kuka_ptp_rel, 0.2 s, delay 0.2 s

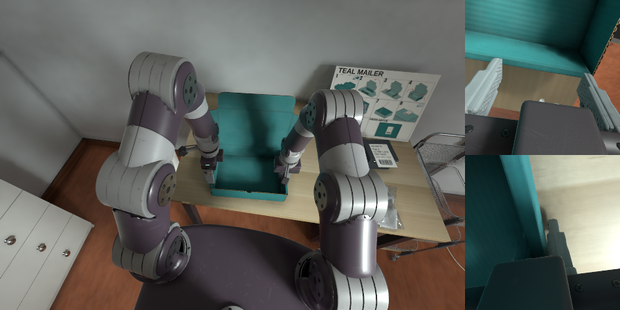R joints -10 52 9 103 -13 15 19, 443 -132 758, 2 -6 -100, 8 -100 6, 16. L joints -6 26 23 114 1 18 -80, 384 152 844, 0 -1 -100, -100 -9 0, 94. Torso joints 668. Base. Camera 10 11 1531, 54 9 -83, 17 -99 0

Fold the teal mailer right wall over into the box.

R: PTP_REL {A1 -0.45, A2 -0.09, A3 0.58, A4 -0.29, A5 -2.95, A6 0.15, A7 3.31}
R: GRIP(7.3)
